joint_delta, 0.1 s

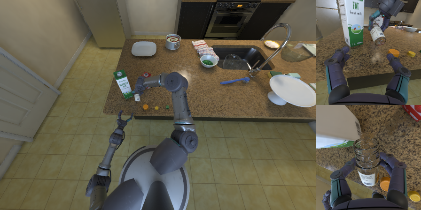R joints 121 39 33 85 109 36 -30, 456 -249 986, 41 6 -91, -40 -88 -24, 36, tips 0 -24 96, 8 23 97, -8 23 97. L joints 34 14 119 90 15 9 -69, 389 -105 969, 56 -83 -4, -83 -56 0, 66, tips 0 39 96, 8 -38 97, -8 -39 97. Torso joints 381. Camera 29 -46 1603, 36 -34 -87, -69 -72 0

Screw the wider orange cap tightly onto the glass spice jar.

R524521488553444460465485t500518495i500485496m500485497 L500500500500500500500501t500500500i500500500m500500500
